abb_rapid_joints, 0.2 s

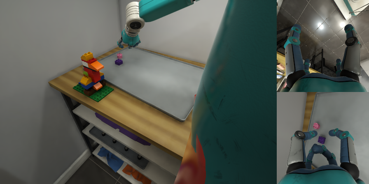R joints 33 69 -54 76 33 -47 -100, 527 -622 116, 50 -44 -74, -55 49 -67, 0, tips 0 -28 123, 30 0 123, 0 -17 79, -30 0 123. L joints -55 49 40 137 -113 93 -88, 99 518 185, 0 0 -100, 0 -100 0, 126, tips 0 73 123, 73 0 123, 0 -73 123, -73 0 123. Torso joints 592. Base. Head -58 40. Camera 120 -72 376, 41 -65 -64, -85 -53 0
T_ROB_R: MoveAbsJ [32.7,69.0,-54.4,76.0,32.6,-47.4,-99.7], vmax, fine, tool0;
T_ROB_R: g_MoveTo 0.0;
T_ROB_R: Set_thumb [0.0,-28.2,122.7];
T_ROB_R: Set_index [29.7,0.0,123.3];
T_ROB_R: Set_middle [0.0,-17.4,79.5];
T_ROB_R: Set_ring [-30.0,0.0,123.3];
T_ROB_L: MoveAbsJ [-54.7,49.4,39.8,137.2,-113.3,93.2,-87.6], vmax, fine, tool0;
T_ROB_L: g_MoveTo 126.1;
T_ROB_L: Set_thumb [0.0,72.7,123.1];
T_ROB_L: Set_index [72.8,0.0,123.1];
T_ROB_L: Set_middle [0.0,-72.8,123.1];
T_ROB_L: Set_ring [-72.8,0.0,123.1];
Set_torso [592.1];
Set_base [0.0,0.0,0.0];
Set_head [-57.9,39.9];

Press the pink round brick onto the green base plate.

T_ROB_R: MoveAbsJ [28.7,66.7,-54.4,67.9,23.5,-33.8,-98.4], vmax, fine, tool0;
T_ROB_R: Set_thumb [0.0,-28.6,122.7];
T_ROB_R: Set_index [29.4,0.0,123.5];
T_ROB_R: Set_middle [0.0,-17.4,79.2];
T_ROB_R: Set_ring [-29.8,0.0,123.3];
